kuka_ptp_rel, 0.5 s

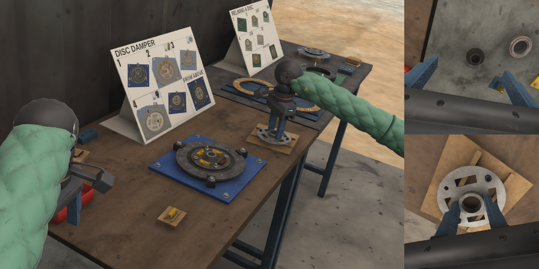R joints -30 71 46 105 -103 108 -37, 505 -794 34, 0 0 -100, 62 -78 0, 42. L joints 97 35 -83 102 98 -99 69, 753 71 176, 0 0 -100, 0 100 0, 110. Torso joints 570. Camera 406 534 707, 22 -85 -48, -94 -32 12

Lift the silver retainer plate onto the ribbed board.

R: PTP_REL {A1 0.24, A2 -0.20, A3 -0.34, A4 -0.08, A5 -0.23, A6 -0.07, A7 -0.63}
R: GRIP(54.6)
L: PTP_REL {A1 -0.07, A2 0.00, A3 -0.05, A4 0.04, A5 -0.07, A6 0.06, A7 0.02}
SET_torso({t1 1.3})
